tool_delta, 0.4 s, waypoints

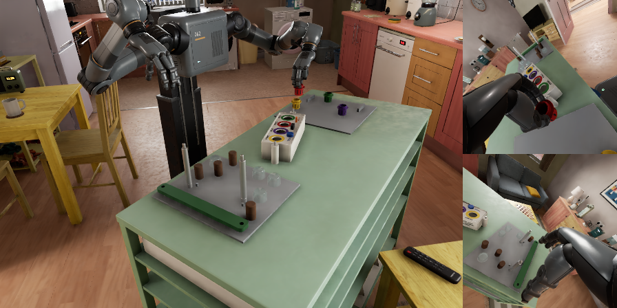R -223 285 968, 0 100 0, 77 0 -63, 96, tips 17 -13 122, 29 106 123, 6 107 125, -18 107 121. L 272 469 1431, 0 100 0, 49 0 87, 29, tips 17 -23 124, 25 -68 124, 6 -68 125, -13 -41 58. Base. Camera 1512, -3 49 87, 100 5 0

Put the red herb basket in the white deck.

R499500500 L491402490500500499486t501489497i499506498m500505498r500500500 B500500500
